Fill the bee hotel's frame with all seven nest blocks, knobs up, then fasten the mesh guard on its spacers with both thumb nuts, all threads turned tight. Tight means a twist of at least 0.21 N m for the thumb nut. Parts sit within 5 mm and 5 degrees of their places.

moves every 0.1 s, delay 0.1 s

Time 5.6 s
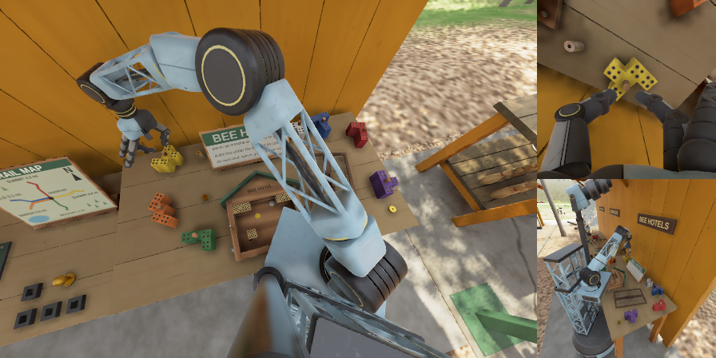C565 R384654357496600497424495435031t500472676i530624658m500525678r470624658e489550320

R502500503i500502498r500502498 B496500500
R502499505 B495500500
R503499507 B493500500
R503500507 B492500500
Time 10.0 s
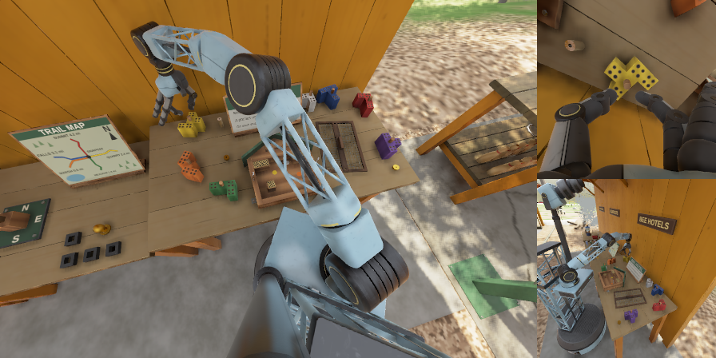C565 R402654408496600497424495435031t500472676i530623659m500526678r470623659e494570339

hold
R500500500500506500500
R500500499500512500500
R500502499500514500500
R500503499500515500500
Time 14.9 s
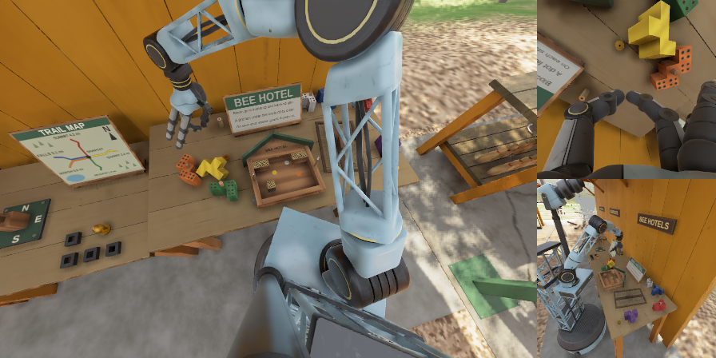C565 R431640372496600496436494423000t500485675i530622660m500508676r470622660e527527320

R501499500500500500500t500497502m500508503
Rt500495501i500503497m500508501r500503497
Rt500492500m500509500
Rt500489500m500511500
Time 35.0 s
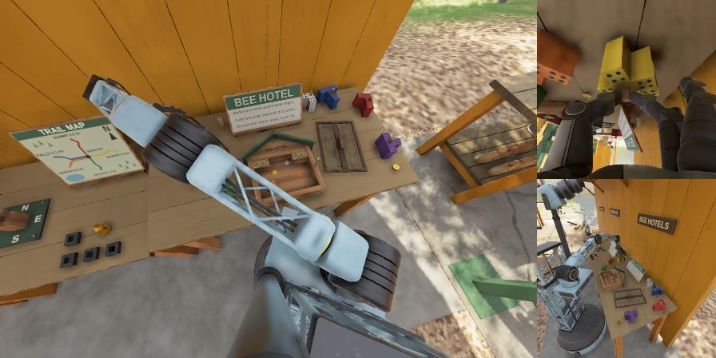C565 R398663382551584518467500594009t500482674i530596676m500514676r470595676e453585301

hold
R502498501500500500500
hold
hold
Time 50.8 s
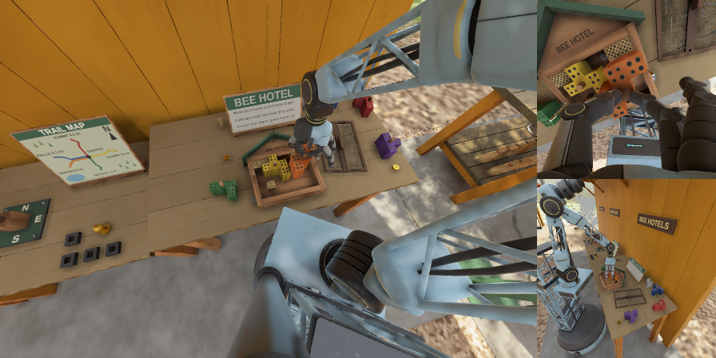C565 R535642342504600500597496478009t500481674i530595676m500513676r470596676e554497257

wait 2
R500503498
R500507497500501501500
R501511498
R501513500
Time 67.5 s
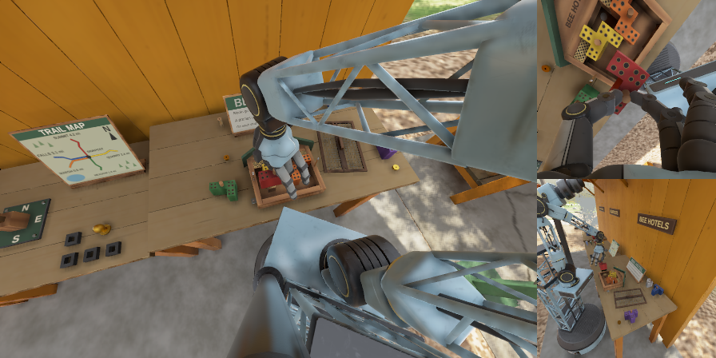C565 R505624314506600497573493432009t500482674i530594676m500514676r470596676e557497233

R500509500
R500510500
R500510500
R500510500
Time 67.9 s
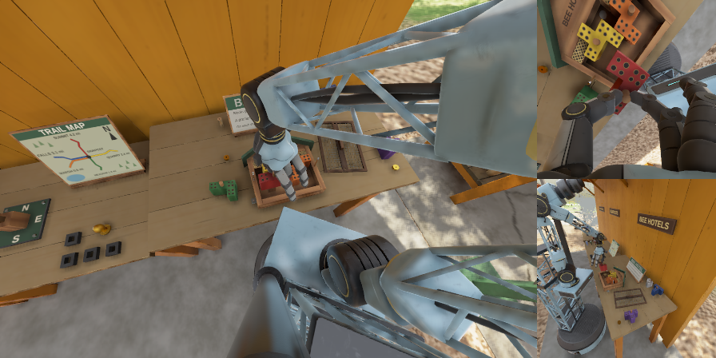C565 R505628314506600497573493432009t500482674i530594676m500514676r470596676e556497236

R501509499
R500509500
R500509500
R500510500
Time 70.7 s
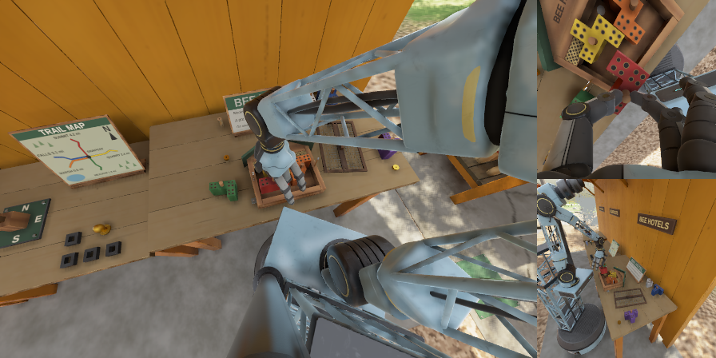C565 R505637315506600497573493432009t500482674i530594676m500514676r470596676e554496243

R500510500
R500509500
R500508500
R500508500t500522490m500465480r500499500
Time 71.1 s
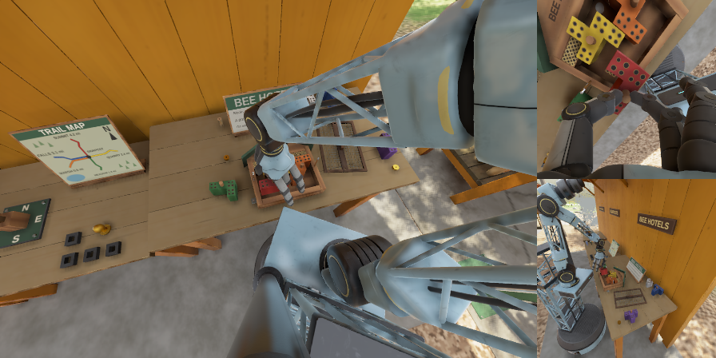C565 R505641315506600497573493432009t500482674i530594676m500514676r470596676e553496247

R500507500
R500504500
hold
hold
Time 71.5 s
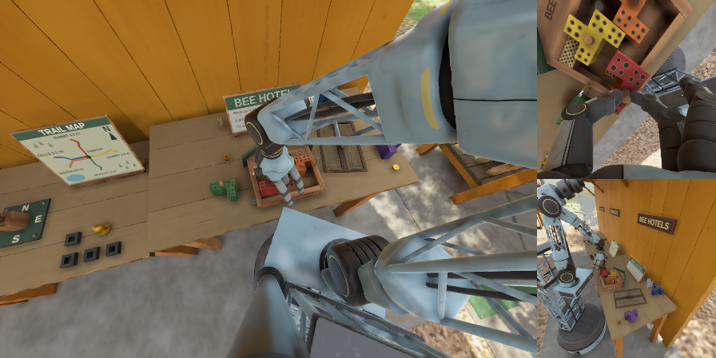C565 R505644315506600497573493432009t500482674i530594676m500514676r470595676e553497250

hold
R500493500
R501487500
R501484500
R500485500
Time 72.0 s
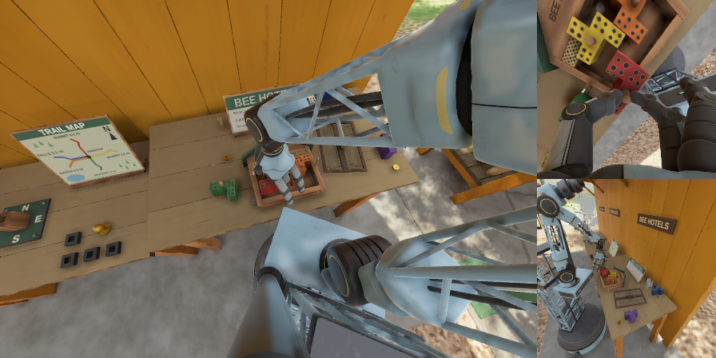C565 R505640315506600497573494432009t500482674i530594676m500514676r470595676e554496246

R500491500
hold
hold
hold
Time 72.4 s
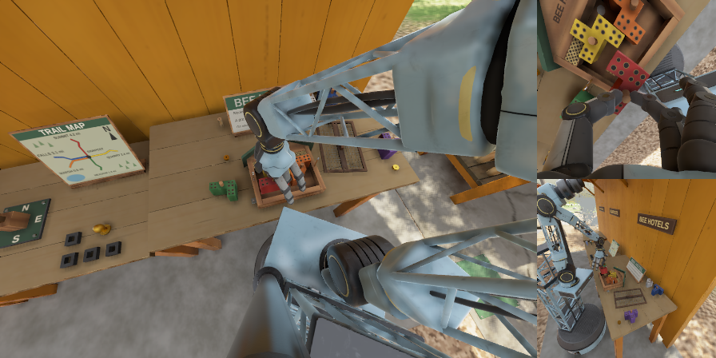C565 R505638315506600497573493432009t500482674i530594676m500514676r470595676e554496244

R500503500
R500507500
R500509500
R501508500
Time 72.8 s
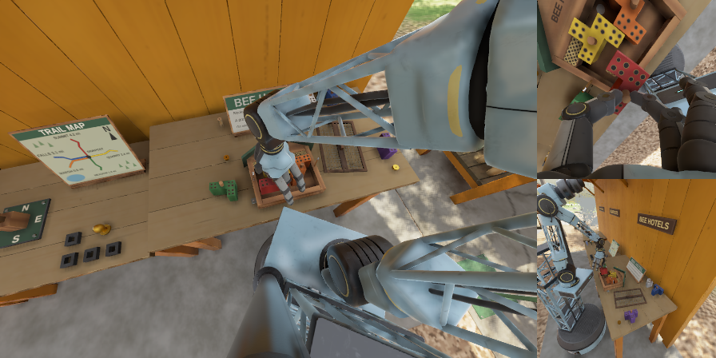C565 R505640315506600497573493432009t500482674i530594676m500514676r470595676e554496245

R501508499
R500508500
R500506500
hold
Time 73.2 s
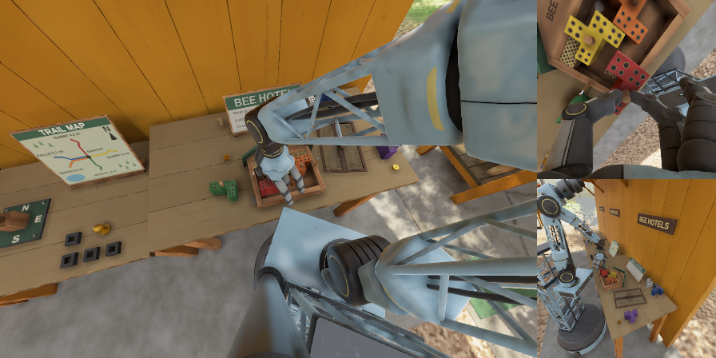C565 R505643315506600497573493432009t500482674i530594676m500514676r470595676e553496249

hold
hold
R500493500
R500487500
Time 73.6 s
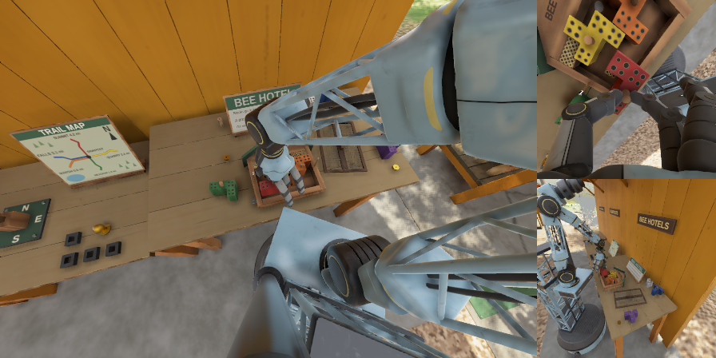C565 R505644315506600497573493432009t500482674i530594676m500514676r470595676e553496249

R500484500
R500486500
R500491500
hold
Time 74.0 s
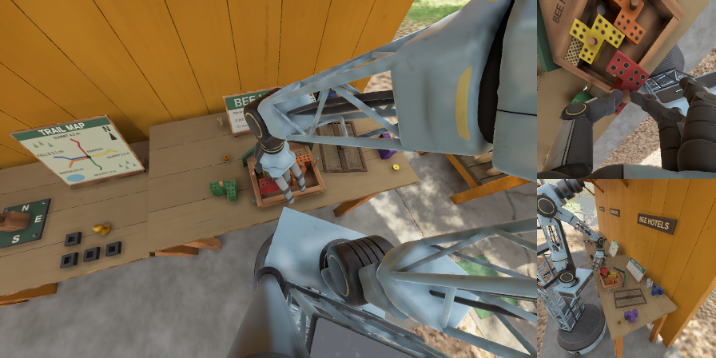C565 R505637315506600497573494432009t500482674i530594676m500514676r470595676e554496244

hold
hold
R501499500
R501499502 B498500500
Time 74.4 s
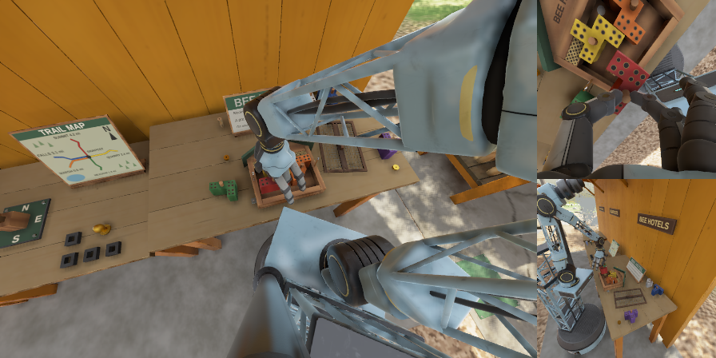C565 R505637315506600497573493432009t500482674i530594676m500514676r470595676e554496244

R502500505 B495500500
R503500508 B491500500
R504499510 B489500500
R505499512 B487500500
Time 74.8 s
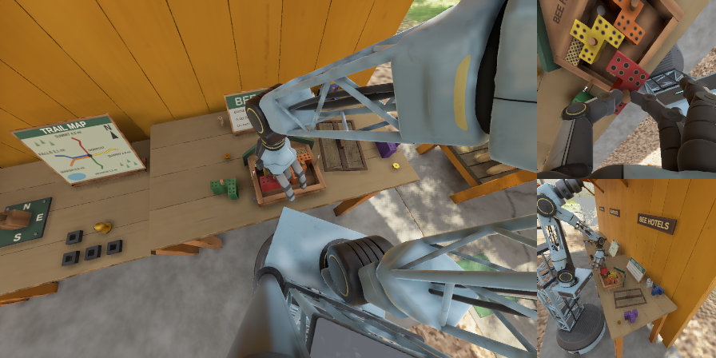C565 R506637318506600497573493432009t500482674i530594676m500514676r470595676e554496246

R505499512 B487500500
R504500512 B487500500
R504500510501500500500 B489500500
R503499508 B491500500
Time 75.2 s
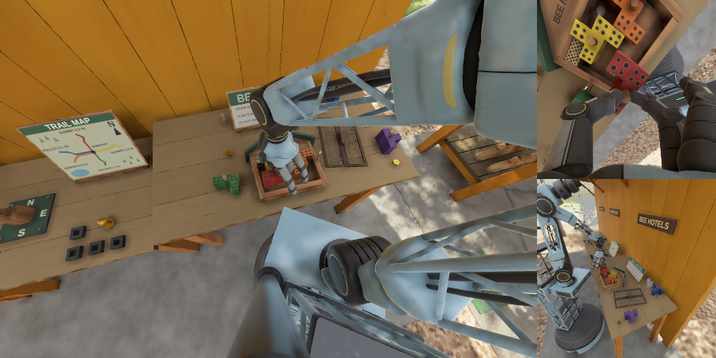C565 R508637323506600497573493432009t500482674i530594676m500514676r470595676e554496249

R502499504 B495500500
hold
R500500501
hold
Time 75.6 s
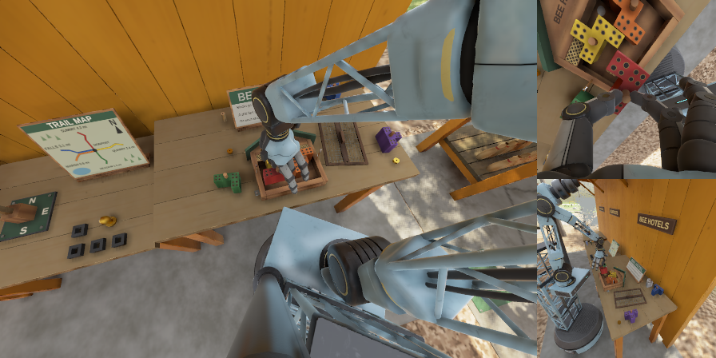C565 R508637324506600498573494432009t500482674i530594676m500514676r470595676e553496250

hold
hold
R500503500
R500507499
R500510500
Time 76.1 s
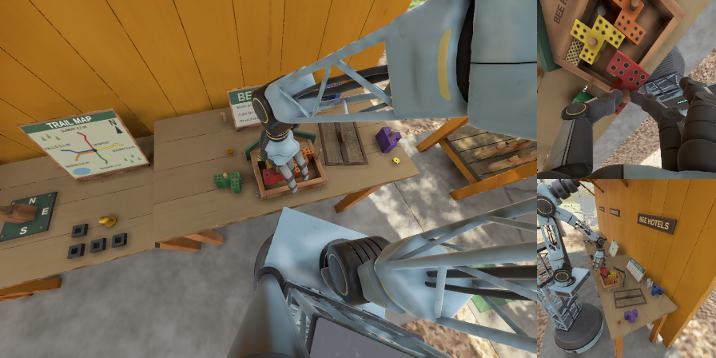C565 R508639324506600498573494432009t500482674i530594676m500514676r470595676e553497251

R500509500
R500509499
R500509499
R500511499
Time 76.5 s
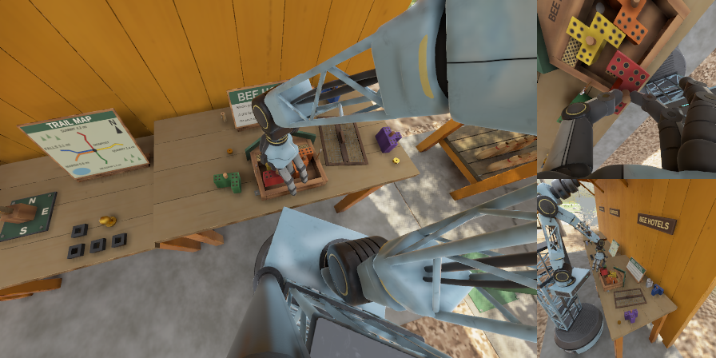C565 R508643324506600498573494432009t500482674i530594676m500514676r470595676e553497254

R500514500
R500521500
R500527500
R500525499
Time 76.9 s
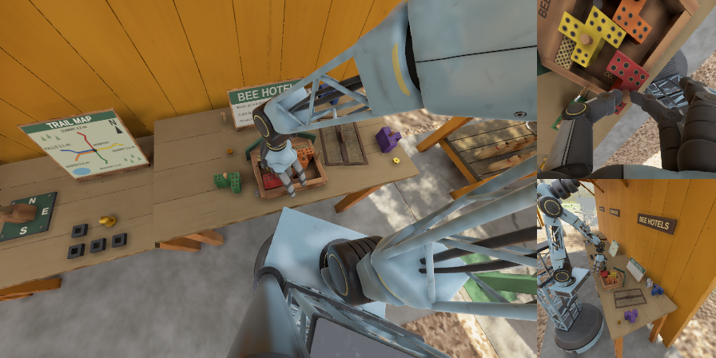C565 R508650324506600497573494432009t500482674i530594676m500514676r470595676e551497260

R501518499500500500500e490503515
R500514499e489503510
R500514500e490503510
R500512501e492503509
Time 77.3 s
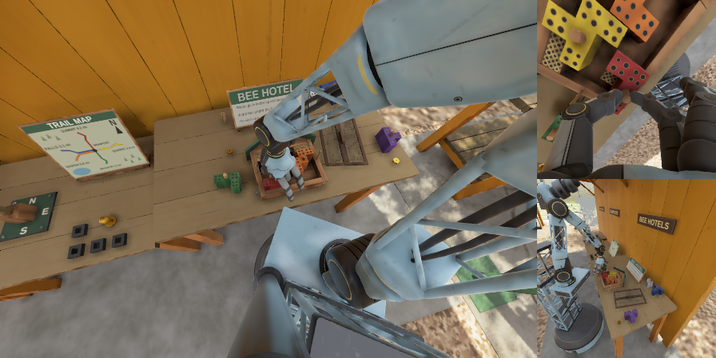C565 R508660324506600497573493432009t500482674i530594676m500514676r470595676e547499269

R501508500e493502506
R501504499
R500501500
hold
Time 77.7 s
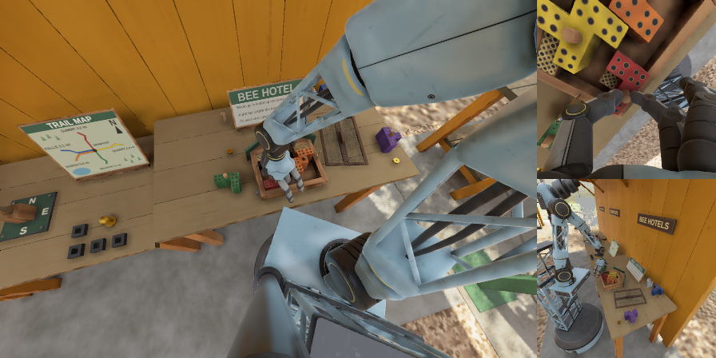C565 R508662324506600497573494432009t500482674i530594676m500514676r470595676e545500271

hold
Rt500516493m500474487
Rt500505498m500492497
Rt500499500m500500501
Rm500501500
hold
Rt500500499m500500499
R500498499t500499500i500502499m500501500r500502499
R500488499t500495500i500506498m500505500r500505497
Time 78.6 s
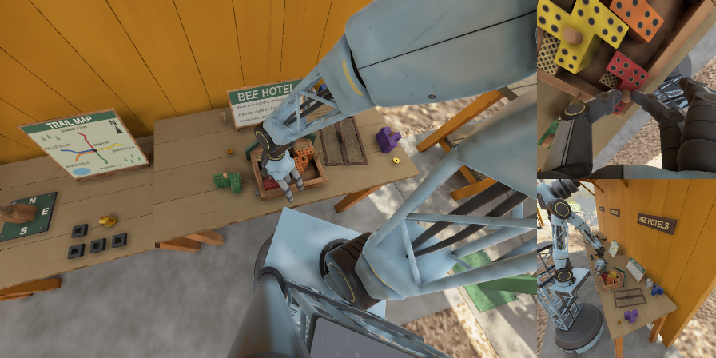C565 R508662324506600498573494432014t500480675i530594676m500517677r470595676e545500271

R500480500t500492500i500515492m500509500r500516491
R501484500t500492501i500517491m500507501r500517490
Rt500496501i500516490r500516490
Ri500514490m500502501r500513491
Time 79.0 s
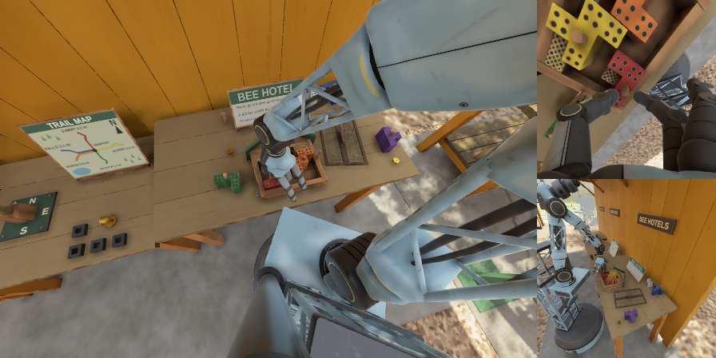C565 R508656324506600498573494432027t500474675i530607670m500524677r470608669e547499265

Ri500511491r500511492
R501498502i500508493r500508493
R505489509500498500500i500505496r500505496
R510481518499495500500
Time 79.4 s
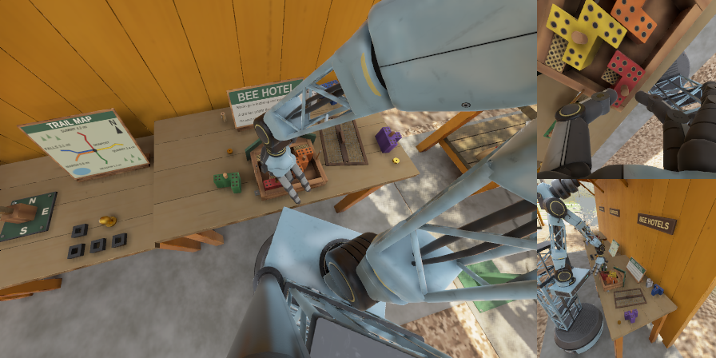C565 R508656324506600497573494432030t500472676i530622659m500525678r470622659e547498265

R518482531499492500500
R524489542500490500500
R527496548500489500500
R528498548500488500500
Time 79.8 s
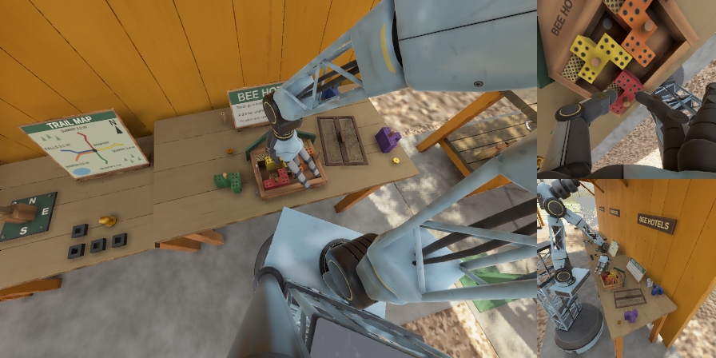C565 R515649336506600497580493441030t500472676i530625657m500525678r470625657e549498266

R528501548500488500500
R527503548501488500500
R528503548501488500500
R528502549501488500500
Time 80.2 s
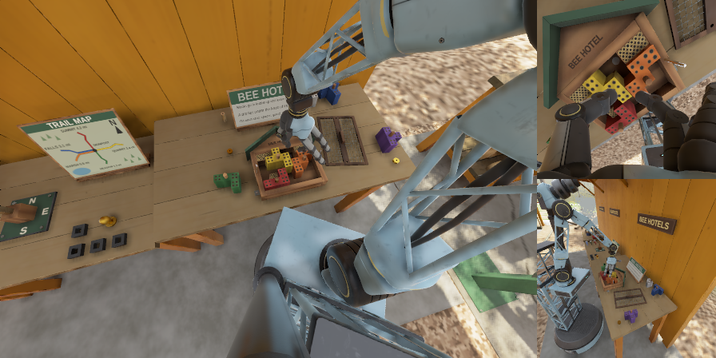C565 R528649360506600498591494458030t500472676i530624657m500525678r470625657e550502282

R528503549500488500500
R527503548500488500500
R527503548501488500500
R527502548501488500500
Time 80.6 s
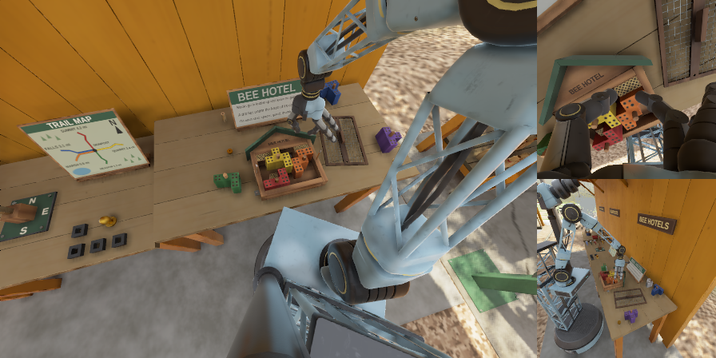C565 R538650378506600499596494473030t500472676i530624657m500525678r470625657e552506293

R528502548501488500500
R528503548501488500500
R527503548501488500500
R526503548500488500500
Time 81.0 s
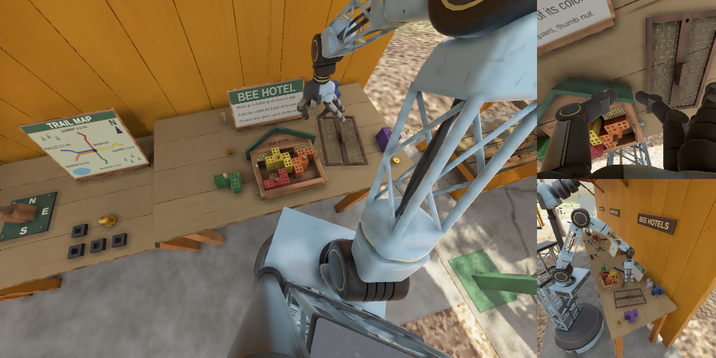C565 R550651399506600500599494491030t500472676i530624657m500525678r470625657e556513307

R527503548500488500500
R528502548501488500500e520523531
R528502548501488500500
R527502548501489500500
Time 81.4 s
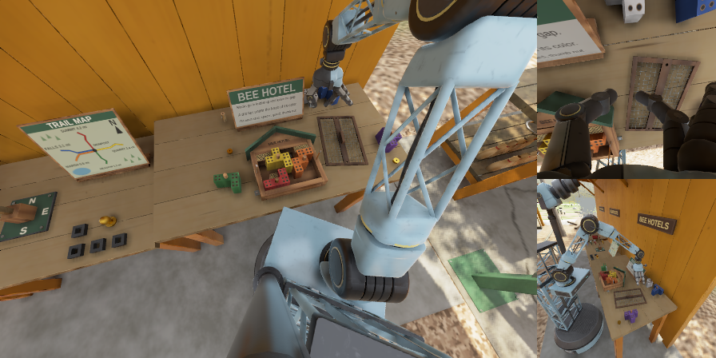C565 R563652422506600501599494511030t500472676i530624657m500525678r470625657e565525324

R526503548501489500500
R527503548501488500500
R528504548500488501500
R528506548500488500500
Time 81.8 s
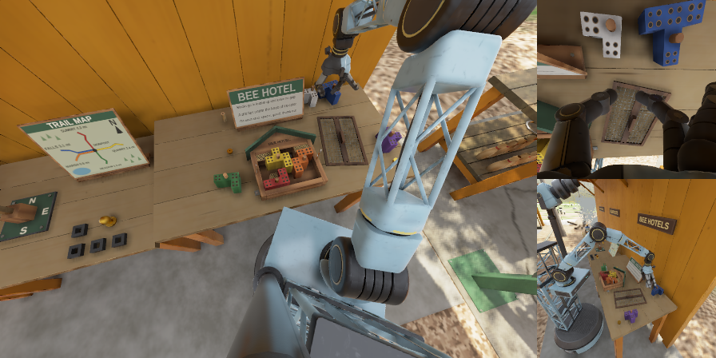C565 R573653440505600501596495526030t500472676i530624657m500525678r470625657e570535334

R527509548501488500500
R524513544501489500500
R519519534501492500500
R512522522501495500500
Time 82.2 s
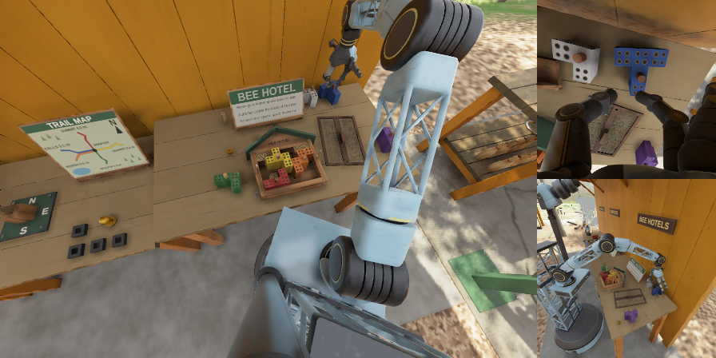C565 R585657460504600501590496543030t500472676i530624657m500525678r470625657e577554349

R505514510
hold
hold
hold
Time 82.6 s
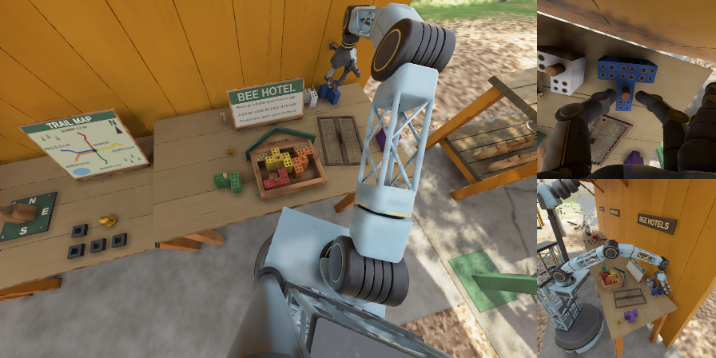C565 R588663466504600502588495547030t500472676i530624657m500525678r470625657e578562353

R500503499t500502500m500498500
R500504499501500500500t500503499m500495499
R500504499t500511496i500495504m500483494r500497503
R500503499501500500500t500502500i500500499m500498500r500500499
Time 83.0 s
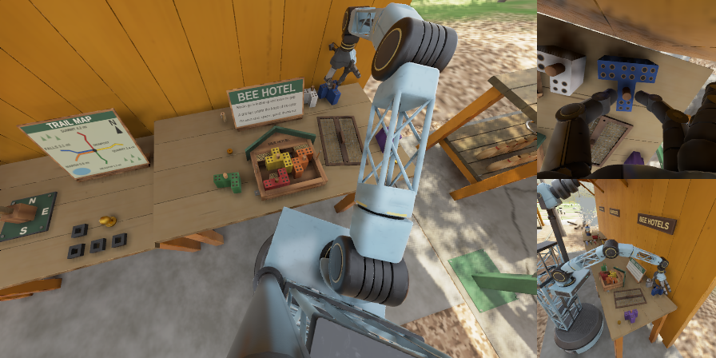C565 R588664466504600503588495547027t500473676i530624657m500524678r470625657e578562353

Rt500502500i500501500m500498500r500500499
Rt500506498i500497503m500490497r500497502
Rt500513496i500494505m500480492r500493506
Rt500515495i500492506m500478491
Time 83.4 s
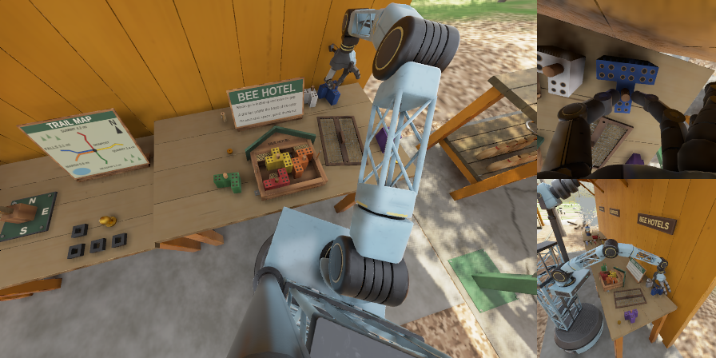C565 R588664466504600504588494547012t500479674i530622659m500514675r470622659e579561353

Rt500522491i500492506m500470484r500492506
R500494500i500492506r500492506
R500485500t500523490i500492505m500468483r500492505
R500476500i500492505r500492505
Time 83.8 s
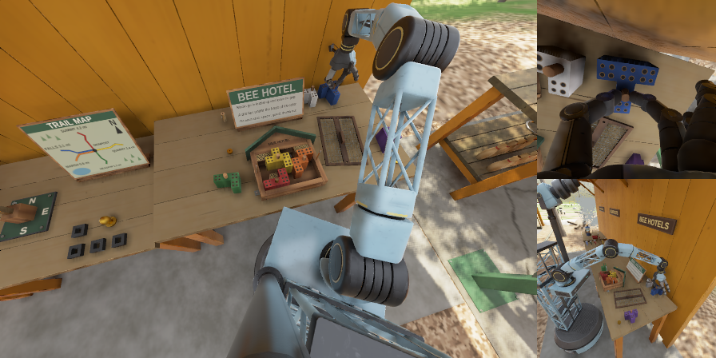C565 R588664466504600504588495547009t500481674i530613666m500513675r470614665e578561352

R500470500i500492505r500492505
R500476500i500492505m500467482r500492505e502494496
R500488499i500492505r500492505
Ri500493504r500492504
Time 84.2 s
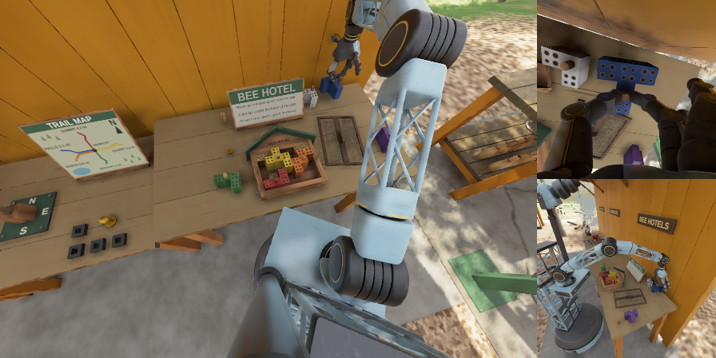C565 R588653466504600504588494547009t500481674i530602673m500514676r470603672e579557351

hold
hold
R504495487500495500500r500497501
R508490472500490500500
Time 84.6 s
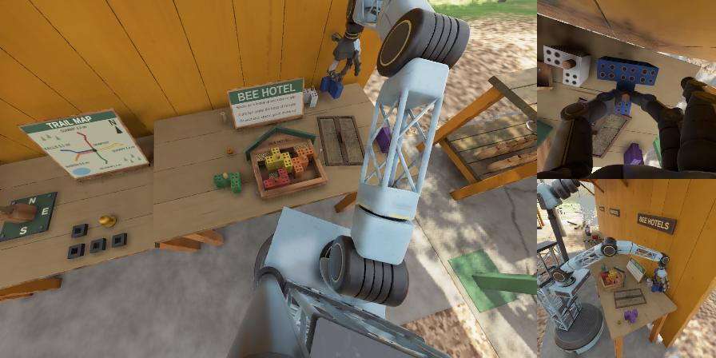C565 R588653465504600504588495548009t500481674i530597676m500514676r470596675e579555349

R509484458501486500500
R505485451500483500500
R498486448500482500500
R492486449500483501500
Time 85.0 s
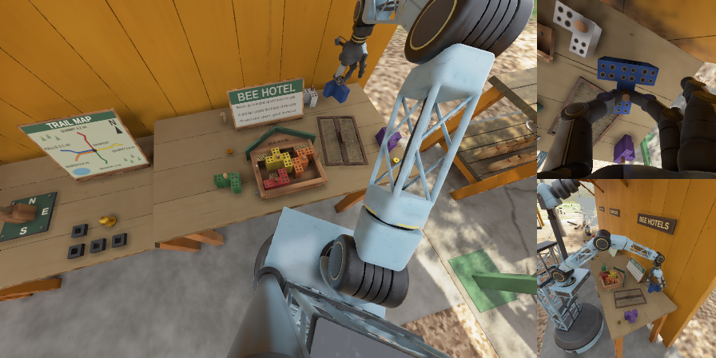C565 R591648447504600505575493566009t500481674i530597676m500514676r470594676e583536333

R485487450499483501500
R478489453499484501500e499469463
R472491456499485500500e496473466
R468492458499486500500
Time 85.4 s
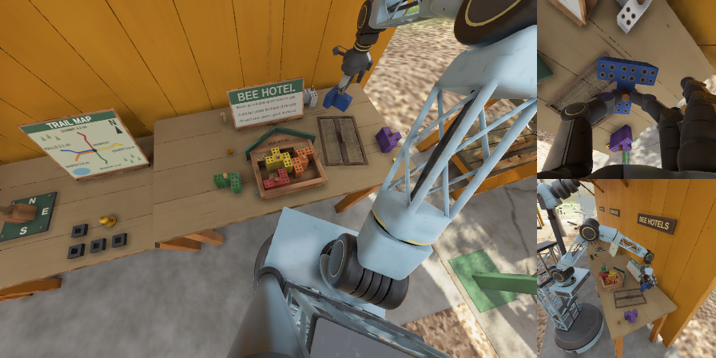C565 R583643427502600507557493582009t500481674i530597676m500514676r470594676e582521316

R464494460499487501500
R462494461499488501500
R463494461499488501500
R463494462500487501500
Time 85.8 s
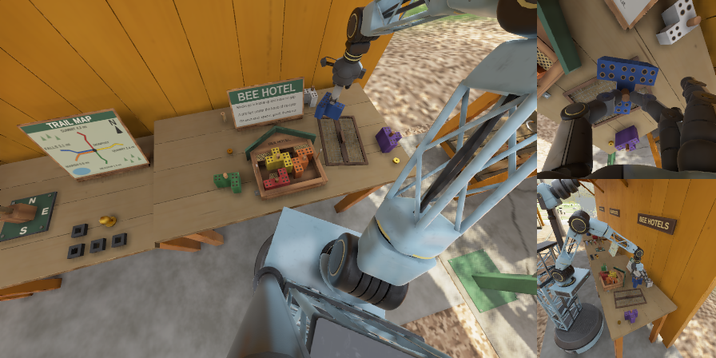C565 R570641411501600507542493590009t500481674i530597676m500514676r470594676e578514306

R463495462500487501500
R463494462499488501500
R463494462499488501500
R463494463499487501500
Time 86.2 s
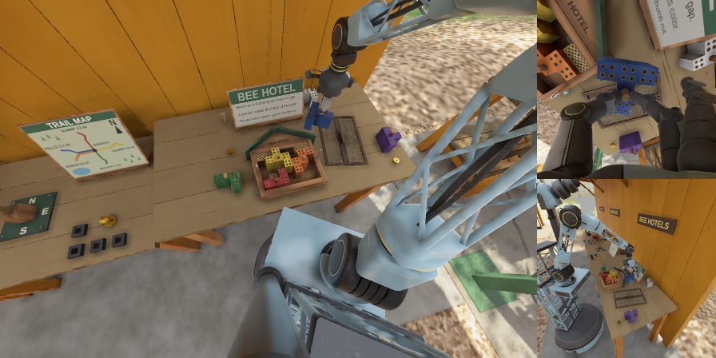C565 R554639395499600508524493597009t500481674i530597676m500514676r470594676e573507294

R463494462499487500500
R463495462499488500500
R463495462500488501500
R463494462500487501500
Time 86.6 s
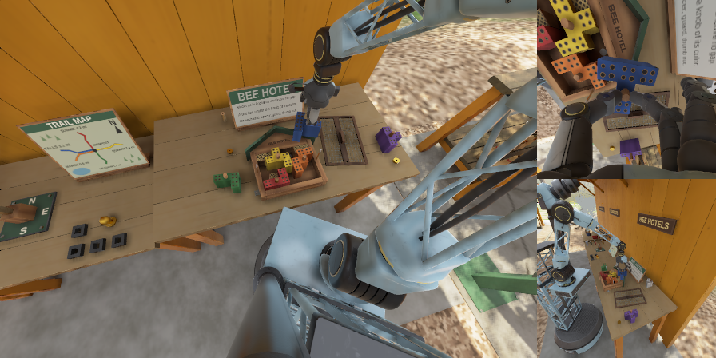C565 R537637376498600507504493600009t500481674i530597676m500514676r470594676e565501279

R463494462499487501500
R463495462499488501500
R464496463499488501500
R463497462499487501500
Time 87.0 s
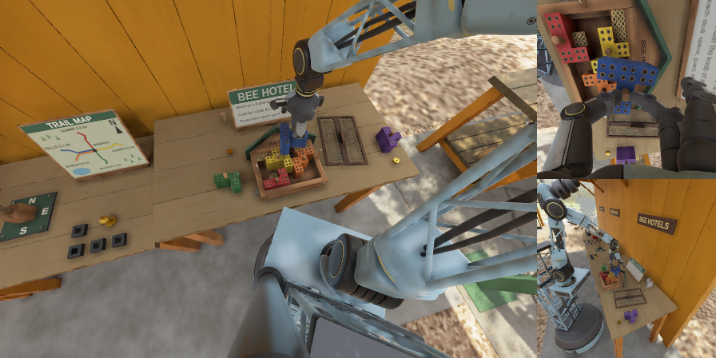C565 R523635362496600507487492599009t500481674i530597676m500514676r470594676e560499269

R463502462499487501500
R465507464499488501500
R474515474499491501500
R483520484499495501500
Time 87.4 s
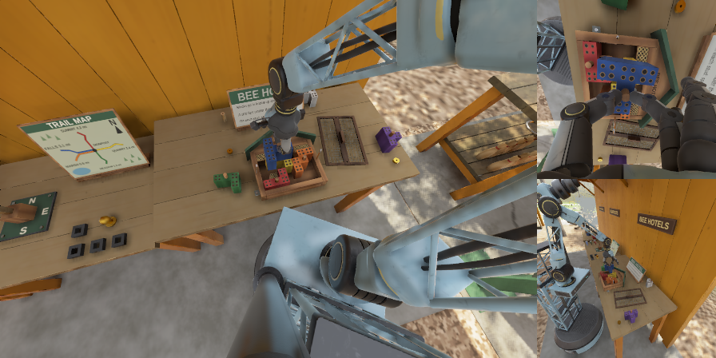C565 R507636346495600506469493595009t500481674i530597676m500514676r470594676e555497261

R492514493499498501500
hold
R500499500
hold
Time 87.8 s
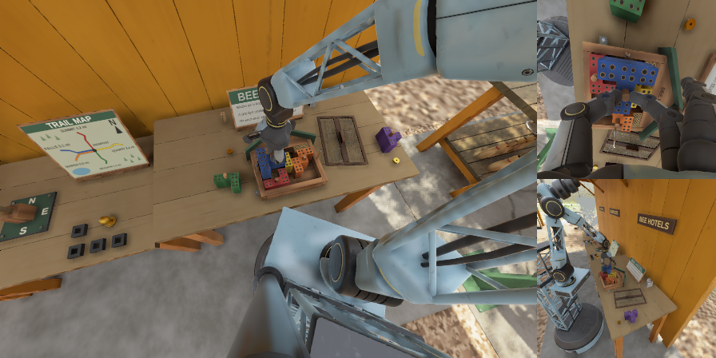C565 R503642341494600505464493593009t500481674i530597676m500514676r470594676e555498264

hold
hold
R501503500501500501500
R501508500
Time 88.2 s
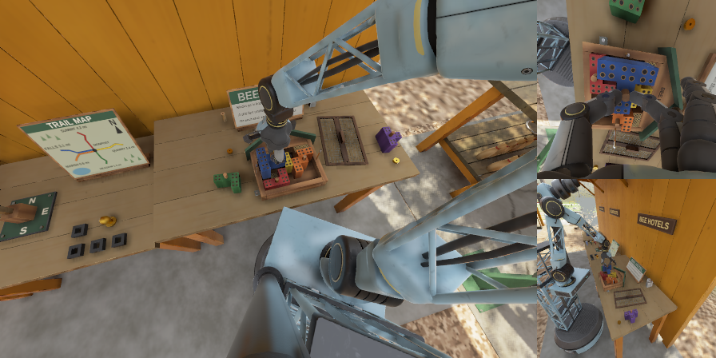C565 R503642341494600505464493593009t500481674i530597676m500514676r470594676e555498264

R501511499
R500514499
R500521500
R500528500e507507532
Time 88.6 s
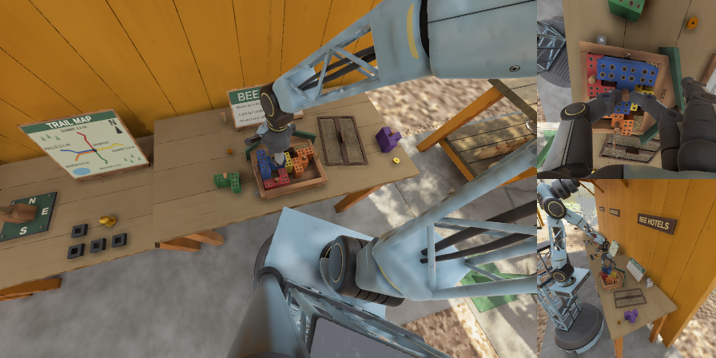C565 R503646341493600506465492593009t500481674i530597676m500514676r470594676e556498268

R500530500e506508533
R500527499500500501500
R500519499
R500511500
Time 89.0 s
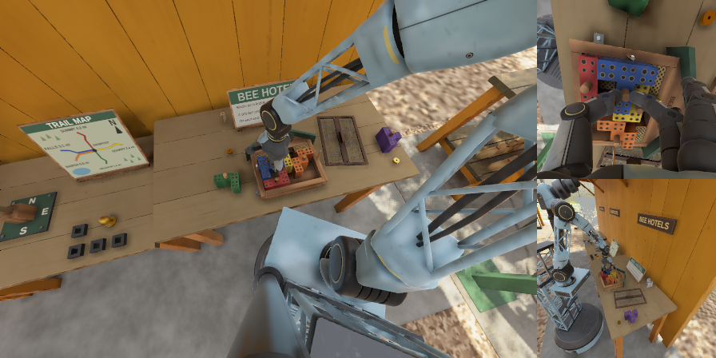C565 R503660341493600505465493593009t500481674i530597676m500514676r470594676e558502283

R500505500
hold
hold
Rt500516493m500474487
